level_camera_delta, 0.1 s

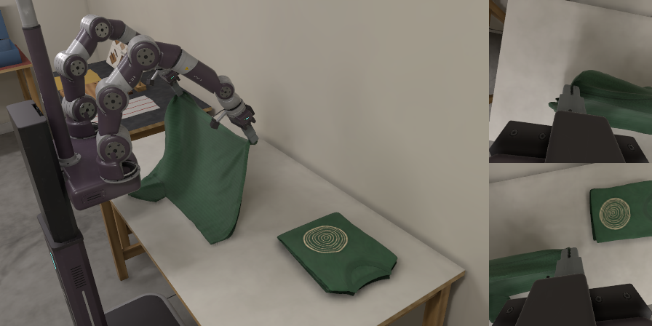R -17 768 1501, 38 91 15, 52 -7 -85, 3. L -335 776 1992, 30 92 27, 55 7 -84, 2. Base. Camera 1137, -3 50 87, 100 6 0

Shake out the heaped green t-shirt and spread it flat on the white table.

R491460496503500492499 L492460498507500494498 B500500500
